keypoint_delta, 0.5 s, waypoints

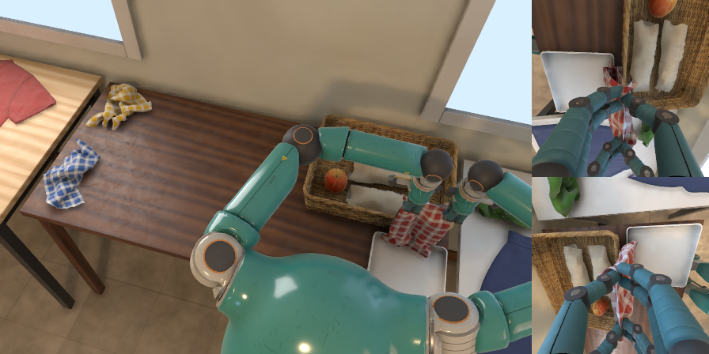R 508 1037 633, 6 98 20, -26 21 -94, 0, tips 0 -8 146, 12 4 147, -12 4 147. L 404 1034 660, 6 98 21, 28 -22 93, 0, tips 0 10 145, 12 -4 146, -12 -4 146. Base. Camera 2050, 1 81 58, 100 -2 0

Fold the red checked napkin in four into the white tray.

R494523482497504487497502487t500508497i500494497m500494498 L494523483497504486497501486t500494498i500504498m500504498 B500500500
